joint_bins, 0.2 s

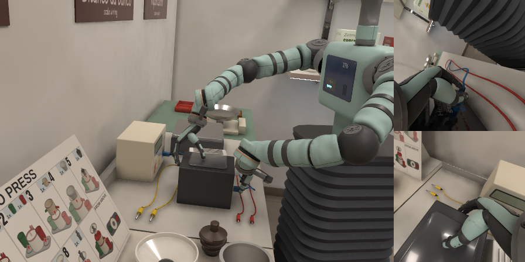R joints 79 16 -80 53 92 -58 100, 581 70 125, -25 55 -80, 87 -22 -43, 69, tips 12 -2 104, 18 80 105, 3 80 105. L joints 51 49 -70 89 124 -59 -78, 413 117 44, 17 -17 -97, 48 87 -7, 0, tips 14 -31 104, 15 -51 105, 5 -36 60. Torso joints 305. Base. Camera 760 1120 574, -17 -93 -31, -98 15 8

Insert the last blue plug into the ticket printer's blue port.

128 128 128 128 128 128 128 214 128 128 128 128 128 128 128 128 128 128 128 128 128 128 128 128 0 127 132 131 127 124 131 128 128 127 128 128 128 128
